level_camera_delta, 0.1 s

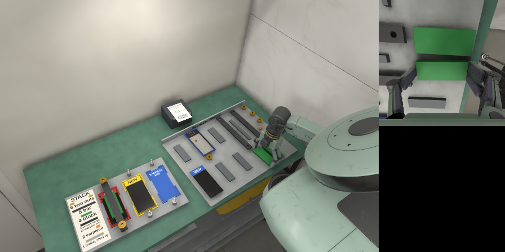R 382 1000 759, 0 100 0, 61 0 -79, 104. Base. Camera 1021, 3 73 68, 100 -4 0

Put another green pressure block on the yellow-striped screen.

R496468499500497500498 B500500500
